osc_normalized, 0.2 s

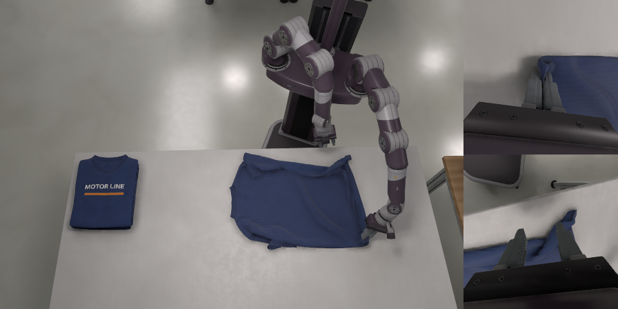R 247 149 115, -9 29 -95, -38 88 30, 50. L 586 435 30, 47 -18 -87, 17 -94 29, 7. Base. Camera 1175 46 1732, -40 -16 -90, -36 93 -1

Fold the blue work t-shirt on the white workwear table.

[0.018, -0.060, 0.008, -0.017, -0.102, 0.178, -0.05, 0.000, 0.000, 0.000, 0.000, 0.000, 0.000, 0.93, 0.000, 0.000, 0.000]
